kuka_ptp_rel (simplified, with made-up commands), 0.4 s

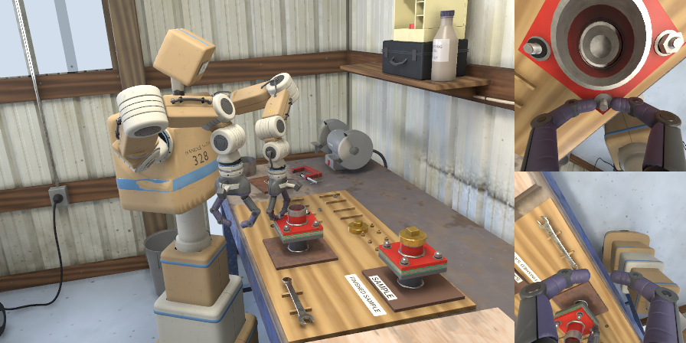R joints 136 47 -121 131 -73 25 -10, 301 -304 242, 0 1 -100, -100 0 0, 24, tips 0 -21 130, 0 20 130. L joints 109 -8 -116 99 -60 14 -89, 318 32 119, -1 1 -100, -26 -97 0, 17, tips 0 21 130, 0 -13 131. Torso joints 582. Base. Camera 713 -1279 740, -32 89 -32, 95 31 -7

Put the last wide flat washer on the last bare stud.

R: GRIP(24.5)
L: GRIP(34.3)
L: SET_thumb({thumb_x 0.0, thumb_y 8.6, thumb_z 1.1})
L: SET_index({index_x 0.0, index_y -14.7, index_z 1.6})
